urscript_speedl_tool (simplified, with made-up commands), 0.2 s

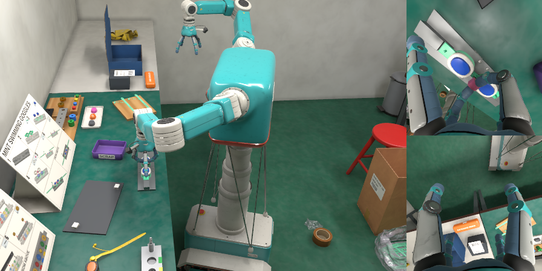R -46 788 2021, 1 100 0, -82 1 -58, 126, tips 0 -73 123, 72 0 123, 0 72 123, -72 0 123. L -195 997 1287, 0 100 -1, -99 0 -15, 9, tips 0 12 111, 95 0 109, 0 -11 111, -90 0 114. Base. Camera 1043, 2 55 83, 100 -4 0

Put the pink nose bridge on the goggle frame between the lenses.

right: speedl(in_tool([0.000, 0.000, 0.000, 0.00, 0.00, 0.00]), a=5)
right: rq_move(0)
right: set_thumb([0.000, 0.000, 0.000])
right: set_index([0.000, 0.000, 0.000])
right: set_middle([0.000, 0.000, 0.000])
right: set_ring([0.000, 0.000, 0.000])
left: speedl(in_tool([-0.004, -0.003, 0.038, 0.04, 0.00, 0.02]), a=5)
left: rq_move(255)
left: set_thumb([0.000, 0.000, 0.000])
left: set_index([0.000, 0.000, 0.000])
left: set_middle([0.000, 0.000, 0.000])
left: set_ring([0.000, 0.000, 0.000])
set_base([0.000, 0.000, 0.00])
